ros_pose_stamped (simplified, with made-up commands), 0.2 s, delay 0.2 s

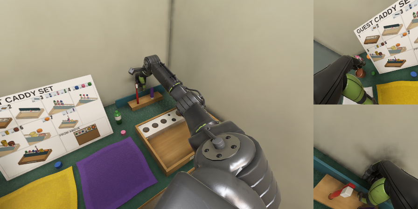R 594 -581 100, 2 0 -100, 94 -33 2, 33, tips 15 23 124, 21 71 125, 4 71 125, -12 72 122, -27 74 109. L 557 90 238, 0 0 -100, -100 0 0, 96, tips 15 12 123, 21 -106 124, 4 -106 125, -13 -107 122, -28 -104 102. Base. Head -52 40. Camera 76 -70 573, 47 -60 -65, -79 -62 0
right_pose: {position: {x: 0.5943, y: -0.5809, z: 0.0999}, orientation: {x: 0.815, y: 0.579, z: 0.007, w: 0.005}}
right_gripper: {position: 0.0333}
right_thumb: {thumb_x: 0.0150, thumb_y: 0.0227, thumb_z: 0.1244}
right_index: {index_x: 0.0209, index_y: 0.0709, index_z: 0.1251}
right_middle: {middle_x: 0.0041, middle_y: 0.0711, middle_z: 0.1253}
right_ring: {ring_x: -0.0124, ring_y: 0.0719, ring_z: 0.1217}
right_little: {little_x: -0.0274, little_y: 0.0739, little_z: 0.1091}
left_pose: {position: {x: 0.5573, y: 0.0897, z: 0.2379}, orientation: {x: 0.707, y: -0.707, z: -0.002, w: 0.000}}
left_gripper: {position: 0.0960}
left_thumb: {thumb_x: 0.0150, thumb_y: 0.0120, thumb_z: 0.1231}
left_index: {index_x: 0.0211, index_y: -0.1056, index_z: 0.1242}
left_middle: {middle_x: 0.0039, middle_y: -0.1062, middle_z: 0.1253}
left_ring: {ring_x: -0.0126, ring_y: -0.1069, ring_z: 0.1215}
left_little: {little_x: -0.0282, little_y: -0.1044, little_z: 0.1022}
base: {forward: 0.0000, left: 0.0000, turn_left: 0.000}
head: {pan: -0.908, tilt: 0.699}

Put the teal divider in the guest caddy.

right_pose: {position: {x: 0.5950, y: -0.5804, z: 0.0940}, orientation: {x: 0.815, y: 0.580, z: 0.006, w: 0.005}}
right_gripper: {position: 0.0240}
right_thumb: {thumb_x: 0.0150, thumb_y: 0.0277, thumb_z: 0.1244}
right_index: {index_x: 0.0209, index_y: 0.0669, index_z: 0.1251}
right_middle: {middle_x: 0.0041, middle_y: 0.0661, middle_z: 0.1253}
right_ring: {ring_x: -0.0124, ring_y: 0.0669, ring_z: 0.1217}
right_little: {little_x: -0.0274, little_y: 0.0689, little_z: 0.1091}
left_pose: {position: {x: 0.5575, y: 0.0896, z: 0.2378}, orientation: {x: 0.707, y: -0.707, z: -0.002, w: 0.000}}
base: {forward: 0.0000, left: -0.0001, turn_left: 0.000}
